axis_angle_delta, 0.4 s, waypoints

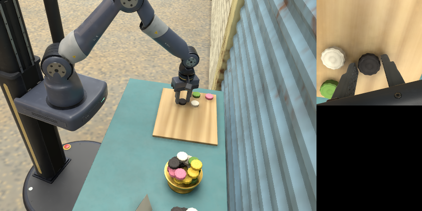R 498 244 31, -1 0 -100, -77 -64 1, 42. Base. Camera 699 -669 792, -25 71 -65, 93 37 5

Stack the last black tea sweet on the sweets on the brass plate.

position: 0.0 0.0 -0.2; rotation: -0.91 0.36 0.23 0.1; gripper: 3.4
base: 0.0 0.0 0.0
